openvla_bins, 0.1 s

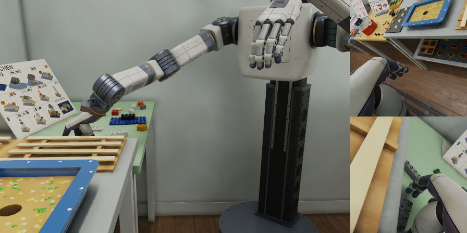R -294 106 973, 1 96 27, -96 -7 27, 76, tips 15 1 125, 24 92 125, 6 92 125, -10 40 66, -22 40 59. L 204 -124 691, 1 96 27, 64 -21 74, 96, tips 15 12 123, 21 -106 124, 4 -106 125, -13 -107 122, -28 -104 102. Base. Camera 1150, -1 -96 -26

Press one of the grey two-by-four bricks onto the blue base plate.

129 130 128 128 128 128 180 128 129 128 128 127 128 128 127 128 128 128 128 128 128 128 128 128 128 128 128 128 255 128 128 128 128 128 128 128 128 128 128 128 128 128 128 128 128 128 128
